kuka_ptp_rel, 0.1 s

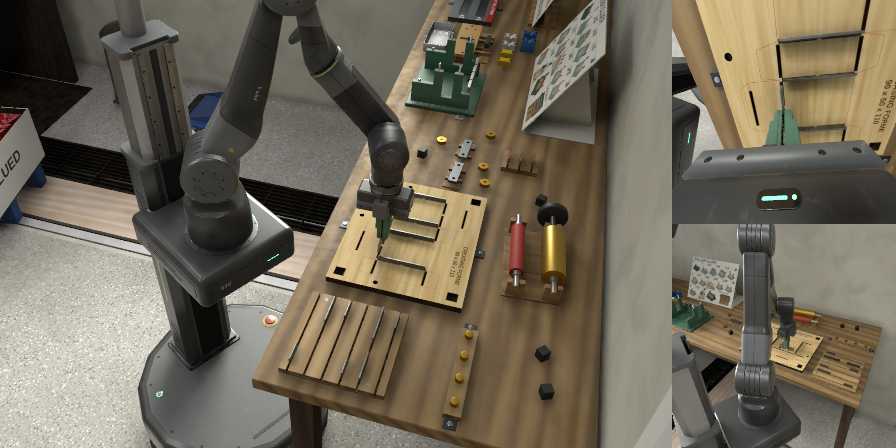R joints -51 31 112 0 37 -69, 334 241 43, 0 0 -100, 86 51 0, 2. Torso joints 474. Base. Camera 1048 -541 1039, -55 49 -68, 67 74 0

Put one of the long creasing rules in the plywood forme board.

PTP_REL {A1 -0.05, A2 0.55, A3 0.15, A4 0.00, A5 -0.71, A6 0.05}
GRIP(0.1)
